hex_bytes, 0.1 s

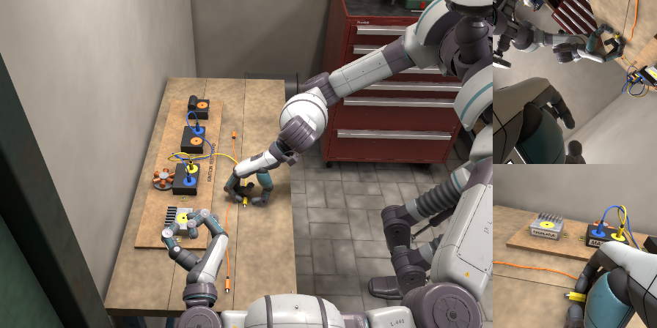R 8 973 870, -9 93 -35, -98 -2 20, 11, tips 25 35 132, 26 80 135, 9 54 93. L -136 741 620, -64 -24 73, -75 0 -66, 11, tips 24 -36 133, 26 -80 135, 9 -54 92. Base. Camera 972, 1 68 73, 100 -1 0

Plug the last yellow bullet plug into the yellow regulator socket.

7FB80C7F083580477CE517F4804812800800800800800800800800800800800800E83800800800800800800800800800800800800
